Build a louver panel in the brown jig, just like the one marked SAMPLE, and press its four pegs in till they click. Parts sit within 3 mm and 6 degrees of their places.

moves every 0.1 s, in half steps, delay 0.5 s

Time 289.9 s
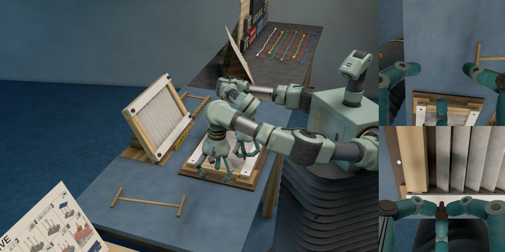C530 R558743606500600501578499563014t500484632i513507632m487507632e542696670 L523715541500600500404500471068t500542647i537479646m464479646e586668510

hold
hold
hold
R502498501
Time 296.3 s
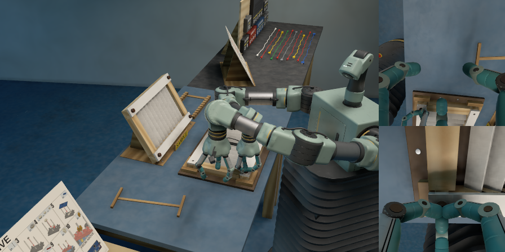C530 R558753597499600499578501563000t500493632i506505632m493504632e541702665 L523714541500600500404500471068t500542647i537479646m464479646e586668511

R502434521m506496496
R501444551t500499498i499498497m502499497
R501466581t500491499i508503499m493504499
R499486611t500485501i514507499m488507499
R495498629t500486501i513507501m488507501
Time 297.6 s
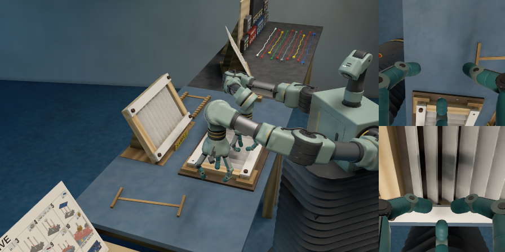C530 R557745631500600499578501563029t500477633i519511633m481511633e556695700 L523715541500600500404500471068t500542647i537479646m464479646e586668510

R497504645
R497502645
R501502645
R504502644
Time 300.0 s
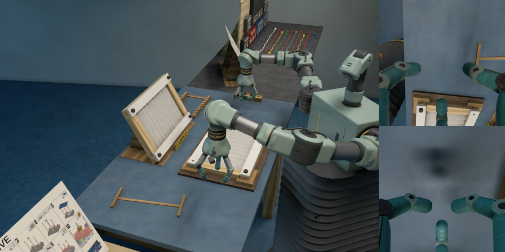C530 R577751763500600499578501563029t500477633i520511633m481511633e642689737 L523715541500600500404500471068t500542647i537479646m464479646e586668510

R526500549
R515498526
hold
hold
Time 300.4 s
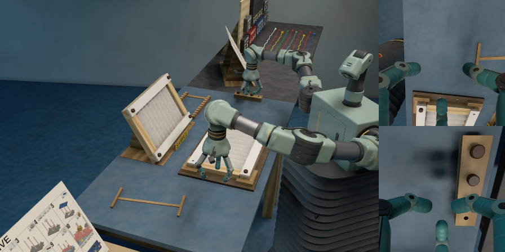C530 R586752783499600499578501563029t500477633i520511633m481511633e641689738 L523715541500600500404500471068t500542647i537479646m464479646e586668511

hold
hold
R502508501
R502518501501500498500
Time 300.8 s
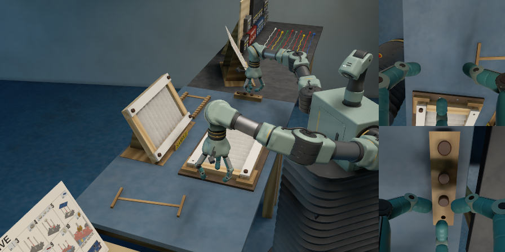C530 R590753791499600499578501563029t500477633i520511633m481511633e637689738 L523715541500600500404500471068t500542647i537479646m464479646e586668510

R502526501
R500530500
R500532500
R501530498
R501520498
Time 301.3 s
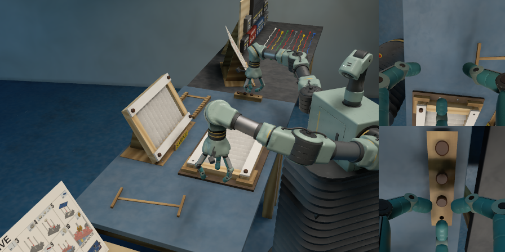C530 R590754792500600500578500563029t500477633i520511633m481511633e636690738 L523715541500600500404500471068t500542647i537479646m464479646e586668510

hold
hold
Rt500505500i496498500m504498500
Rt500506500
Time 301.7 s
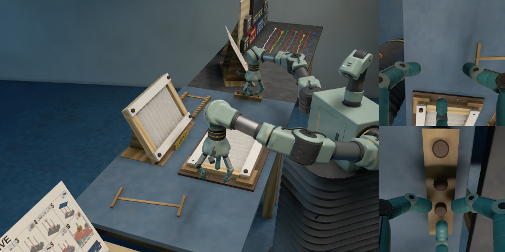C530 R590760792501600500578500563029t500477633i520511633m481511633e635692738 L523715541500600500404500471068t500542647i537479646m464479646e586668510

Ri496498500m504497500
Rt500504500i496498500m504497500
Rt500503500i496498500m504497500
Rt500503500i496498500m504498500
Rt500498500i496498500m499500500
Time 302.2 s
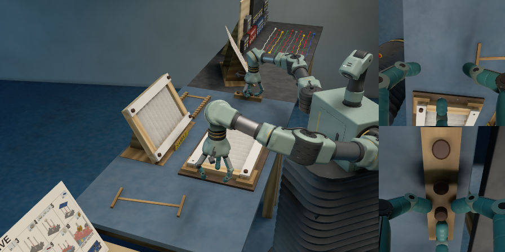C530 R590761792500600500578500563028t500478633i519511633m481511633e635693738 L523715541500600500404500471068t500542647i537479646m464479646e586668510

Ri498499500
Rt500501499i498499498m503498498
Rt500504498i496498497m506497497
R503496497
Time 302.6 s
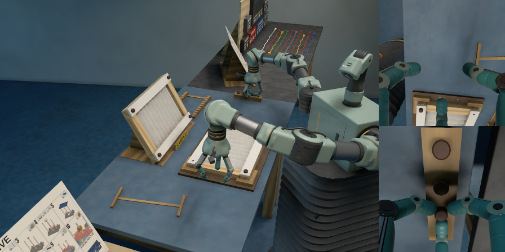C530 R590761792500600500577500563017t500484632i514508632m486508633e635693738 L523715541500600500404500471068t500542647i537479646m464479646e586668511

R505480498
R504462500
R503446499
R503438499t500502499i497498498m504498498
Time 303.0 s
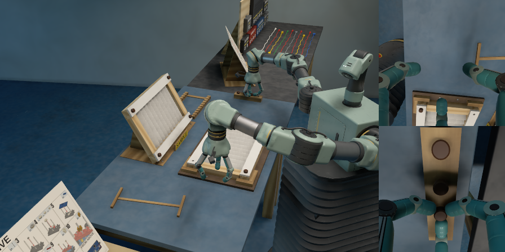C530 R590761792500600500577500563015t500483632i512507632m486508632e635693738 L523715541500600500404500471068t500542647i537479646m464479646e586668511

R502434496t500502500i498499499m503498499e497474497
R501436494
R495444482m503498498
R489456466t500502499
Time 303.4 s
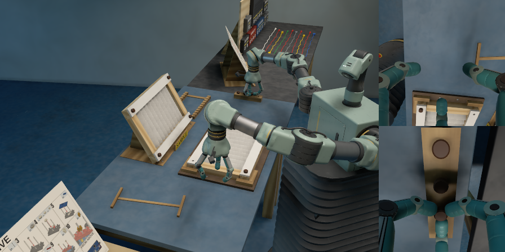C530 R590759792500600500578500563014t500484632i512507632m487507632e635692738 L523715542500600500404500471068t500542647i537479646m464479646e586668510

R477470439
R464482414
R452490391
R445494377e518508499
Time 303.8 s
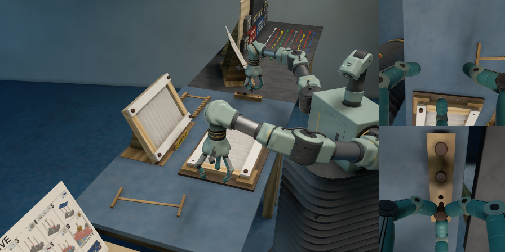C530 R590750792500600500578500563014t500484632i512507632m486508633e635687738 L523715541500600500404500471068t500542647i537479646m464479646e586668510

R442496369
R441496367t500502498m504498497
R442496365m504498498
R440496364
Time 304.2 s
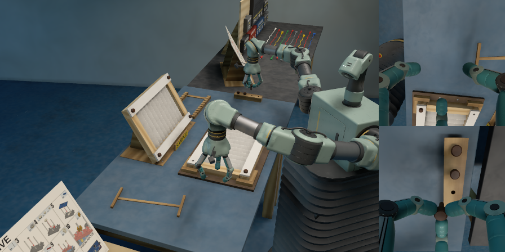C530 R586744785500600500577500563014t500484633i512507632m486507632e639684737 L523715541500600500404500471068t500542647i537479646m464479646e586668510

R440496364e456516505
R440496364e447524505
R440496364
R439496366t500502499
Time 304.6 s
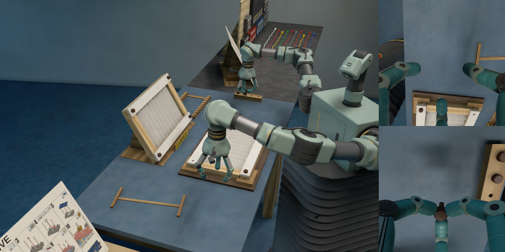C530 R577744765501600501578499563014t500484632i512507632m487507632e642685737 L523715541500600500404500471068t500542647i537479646m464479646e586668511

R439496366
R442496365
R442496365
R442496365
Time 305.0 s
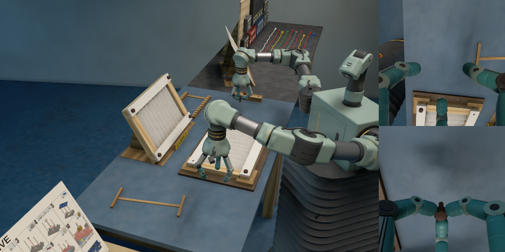C530 R566744744501600500578499563014t500484632i512507632m487508632e637686738 L523715541500600500404500471068t500542647i537479646m464479646e586668510

R440496364
R440496364
R440496364
R440496364
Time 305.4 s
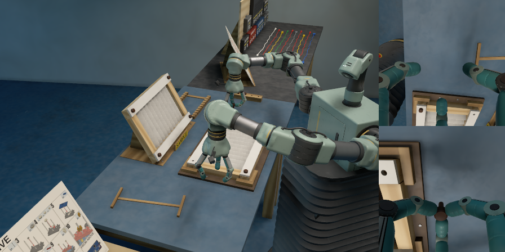C530 R554744721500600500578499563014t500484632i512507632m487508632e621690738 L523715541500600500404500471068t500542647i537479646m464479646e586668510

R440496364
R440496364
R439496366e373520422
R440496364e379514413
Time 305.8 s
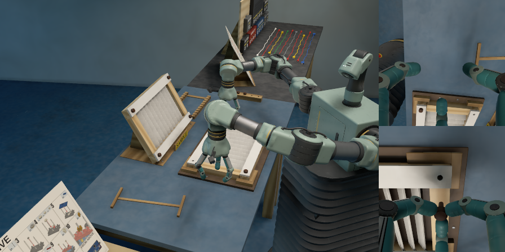C530 R545744702501600500578499563014t500484632i512507632m487508632e607692735 L523715541500600500404500471068t500542647i537479646m464479646e586668510

R442496365
R440494364
R441496367
R440494364
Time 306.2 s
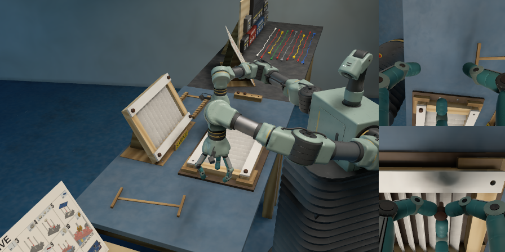C530 R535744681501600500578499563014t500484632i512507632m487508632e587696727 L523715541500600500404500471068t500542647i537479646m464479646e586668510

R439496366501500503500
R441496367
R445496373
R450496381
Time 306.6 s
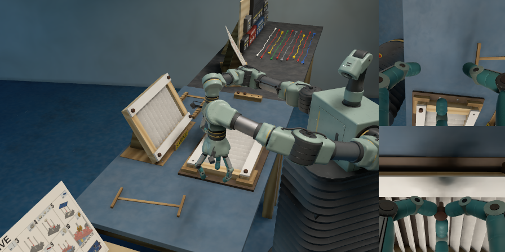C530 R524744661501600500578499563014t500484632i512507632m487508632e568698714 L523715541500600500404500471068t500542647i537479646m464479646e586668510

R456496397
R465496417
R479496445
Ri498500499m504498497
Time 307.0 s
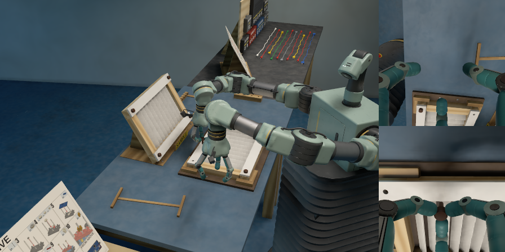C530 R513744637501600500578499563014t500484632i512507632m487508632e551698691 L523715541500600500404500471068t500542647i537479646m464479646e586668510

hold
hold
hold
hold
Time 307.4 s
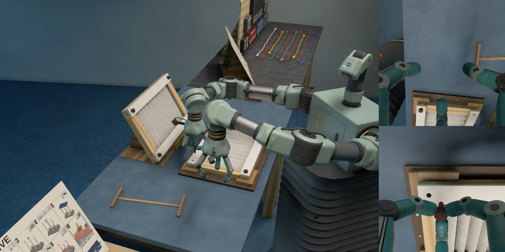C530 R506744623501600500578499563014t500484632i512507632m487508632e545698679 L523715541500600500404500471068t500542647i537479646m464479646e586668510

R503518497501500507500
R504538495502500510500
R506542496502500510500i497500499
R505532498
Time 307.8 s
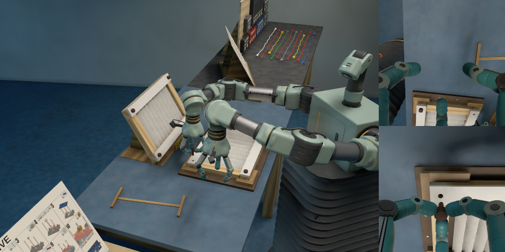C530 R504743619500600500578500563014t500484632i512507632m487508632e544697676 L523714541500600500404500471068t500542647i537479646m464479646e586668510

R504520500
R503514499i497499498m504497497
hold
hold
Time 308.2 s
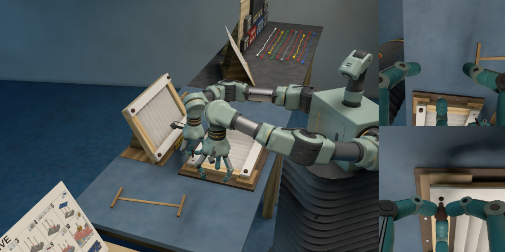C530 R504747619497600501578502563014t500484632i512507632m487508632e544699676 L523715541500600500404500471068t500542647i537479646m464479646e586668510

hold
R503498499
Ri496499498
Rm505497497
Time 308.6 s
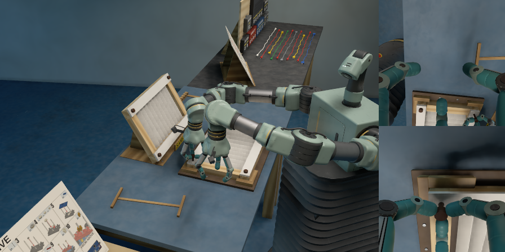C530 R504751619495600501578503563014t500484632i512507632m487508632e545703677 L523715541500600500404500471068t500542647i537479646m464479646e586668510

hold
R503498497
R503500497
R502502496
R502506496
R503510499
R503512499
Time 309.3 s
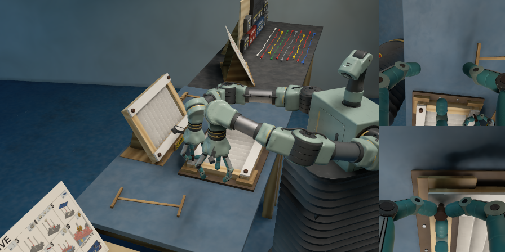C530 R504751619495600501578503563014t500484632i511508632m487507632e545703677 L523715541500600500404500471068t500542647i537479646m464479646e586668510

hold
Rt500503499i498498500
hold
hold
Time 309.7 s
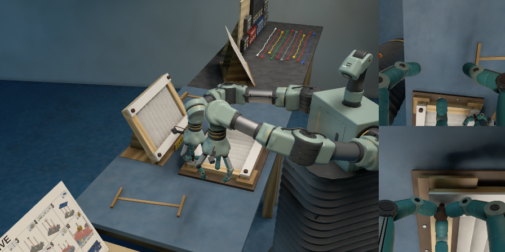C530 R504752618495600501577503563013t500484632i511508631m487507632e544703677 L523714541500600500404500471068t500542647i537479646m464479646e586668510

hold
Rt500501499i498499499m502499499
Rt500500499i499500500m500499500
Rt500498500i501501500m499501500
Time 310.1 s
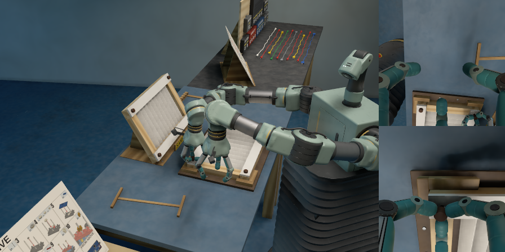C530 R504753618495600501577503563013t500484632i511507631m487507631e545704677 L523715541500600500404500471068t500542647i537479646m464479646e586668510

Rt500497500i503502500m498501500
Rt500497500m497502500
Rm498501500
Ri502501500
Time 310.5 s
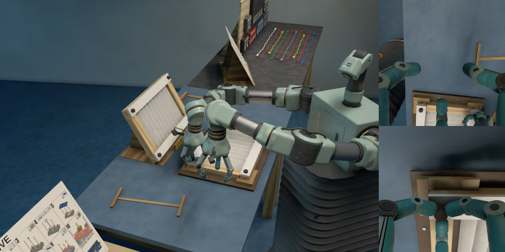C530 R504754619495600501577503563014t500484632i512507632m487507632e545704677 L523715541500600500404500471068t500542647i537479646m464479646e586668510

Ri502501500m499501500
R503488499499500497500i502501501
R503472499497500492500t500500501m499501501
R503464499498500490500t500505501i497498501m503498501
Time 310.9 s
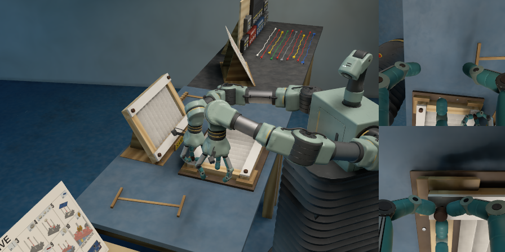C530 R504754618495600501577503563019t500481632i514508632m485509632e545704677 L523715541500600500404500471068t500542647i537479646m464479646e586668510

hold
Rt500505500i496497500m504497500
Rt500505500i495497500m505497500
Rt500504500i495497500m505497500
Rt500504500i495497500m505498500
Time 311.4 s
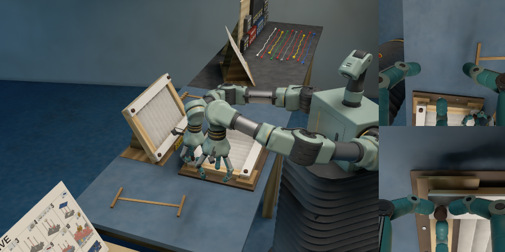C530 R504752619497600501578502563023t500480632i516510632m483510632e544702676 L523715541500600500404500471068t500542647i537479646m464479646e586668510

Rt500505500i495497500m505497500
Rt500505500i495497500m505497500
Rt500505500i495497500m505497500
Rt500501499i498499498m502499498
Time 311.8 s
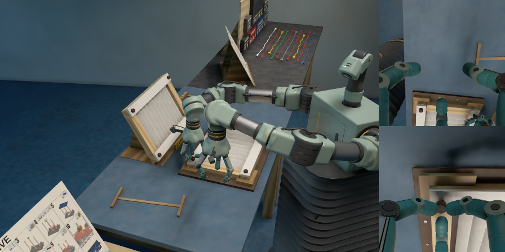C530 R504750618500600500578500563013t500486633i512507633m487507633e544701676 L523715541500600500404500471068t500542647i537479646m464479646e586668510

R503502499t500503497i495497496m504497496
R503510499t500504497m505497496
R503516499t500504498
R503516499
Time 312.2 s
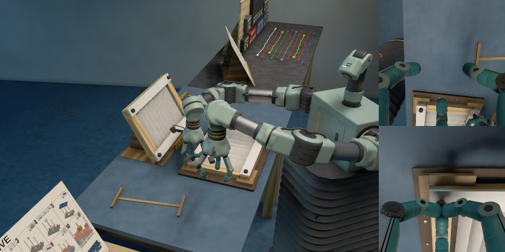C530 R504750619500600500578500563001t500491633i507504633m493504633e544701676 L523715541500600500404500471068t500542647i537479646m464479646e586668510

R503522499
R503524499
R503526499
R503528499e501528494
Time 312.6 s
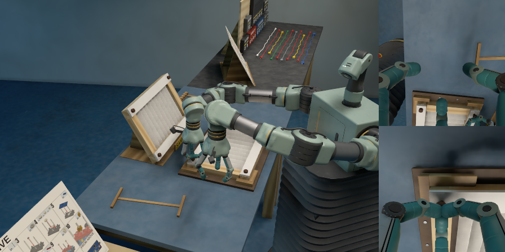C530 R504750618500600500578500563000t500492633i506503633m493504633e544702676 L523715541500600500404500471068t500542647i537479646m464479646e586668510

R503522499
R503522499500500500500t500504498i493496496m506496496
hold
Rm506496497
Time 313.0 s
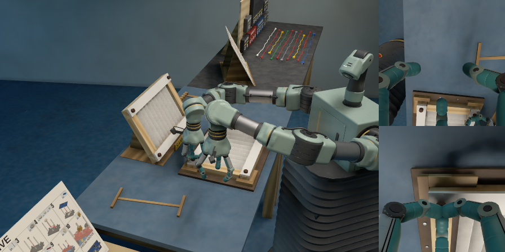C530 R505752619500600500578500563000t500493632i507504633m493504633e544703676 L523714541500600500404500471068t500542647i537479646m464479646e586668510

Ri493496497
hold
hold
R503504499
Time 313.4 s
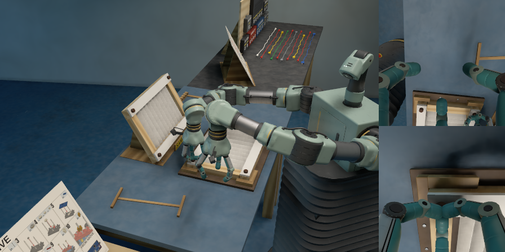C530 R505753619499600499578501563000t500494631i507504632m494504632e544705676 L523714541500600500404500471068t500542647i537479646m464479646e586668511

R503488499
R503470499
R503452497
R505442498
R507446499
R504462500
hold
